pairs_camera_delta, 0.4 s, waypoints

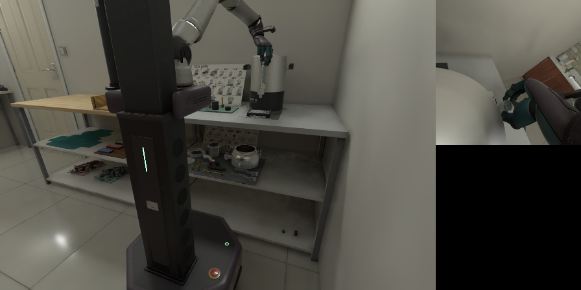R 246 -432 1064, 2 93 37, 30 35 -89, 18, tips 12 30 124, 24 64 125, 6 63 125, -10 41 57, -22 41 52. Base. Camera 1044, -2 -93 -37

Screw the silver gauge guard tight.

position x=+1 y=+1 z=-1 rotation rx=-0.1 ry=+3.3 rz=+1.4 grip=-14 thumb thumb_x=+4 thumb_y=+5 thumb_z=-1 index index_x=-1 index_y=-2 index_z=+0 middle middle_x=+0 middle_y=-2 middle_z=-1 ring ring_x=+0 ring_y=+1 ring_z=-1 little little_x=+0 little_y=+0 little_z=+0 | base forward=+0 left=-1 turn_left=+0.0
